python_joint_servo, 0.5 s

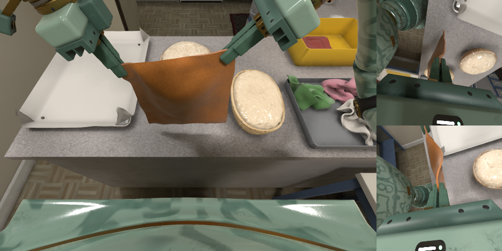R joints 68 30 -32 120 141 -124 -143, 380 -73 308, -1 63 -77, 100 -3 -4, 3. L joints 141 45 -120 123 146 -75 0, 373 136 280, 3 -29 -96, 100 8 1, 3. Torso joints 378. Base. Head 0 60. Camera 119 0 498, 50 0 -87, 0 -100 0
right.servo_j([1.189, 0.527, -0.554, 2.101, 2.455, -2.164, -2.488])
right.gripper.move(0.003)
left.servo_j([2.468, 0.793, -2.088, 2.141, 2.549, -1.303, -0.007])
left.gripper.move(0.003)
torso.move(0.378)
base.move(0.000, 0.000, 0.000)
head.move(0.002, 1.049)

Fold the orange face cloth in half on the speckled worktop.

right.servo_j([1.072, 0.539, -0.474, 2.156, 2.451, -2.156, -2.601])
right.gripper.move(0.000)
left.servo_j([2.509, 0.739, -2.087, 2.136, 2.623, -1.389, 0.019])
left.gripper.move(0.000)
